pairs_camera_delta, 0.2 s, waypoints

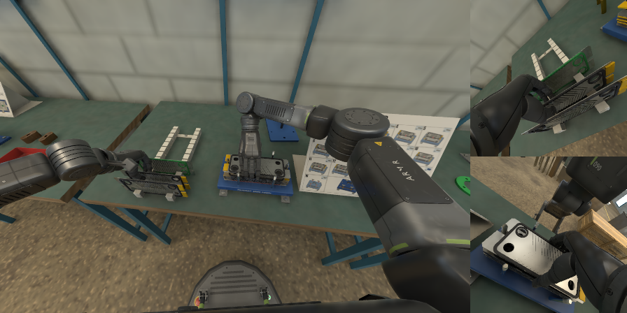R 75 34 589, 10 69 72, -7 73 -68, 84, tips 19 -3 126, 23 100 126, 3 92 125, -15 94 122, -28 96 107. L -318 62 551, 0 67 74, -11 74 -67, 13, tips 15 -33 124, 24 -61 125, 6 -61 125, -10 -40 66, -22 -39 59. Base. Head -3 46. Camera 538, 0 -67 -75

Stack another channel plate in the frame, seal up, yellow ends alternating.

R: position x=+0 y=+0 z=+0 rotation rx=+0.2 ry=+0.1 rz=+0.0 grip=-14 thumb thumb_x=-1 thumb_y=+8 thumb_z=+2 index index_x=+0 index_y=-3 index_z=+1 middle middle_x=+0 middle_y=-2 middle_z=+0 ring ring_x=+0 ring_y=-2 ring_z=+0 little little_x=+0 little_y=+2 little_z=-1 | L: position x=+0 y=+0 z=+0 grip=-6 thumb thumb_x=+0 thumb_y=-4 thumb_z=+0 index index_x=+0 index_y=+4 index_z=+0 middle middle_x=+0 middle_y=+3 middle_z=+0 ring ring_x=+0 ring_y=+0 ring_z=+0 little little_x=+0 little_y=+0 little_z=-1 | base forward=+0 left=-1 turn_left=+0.0
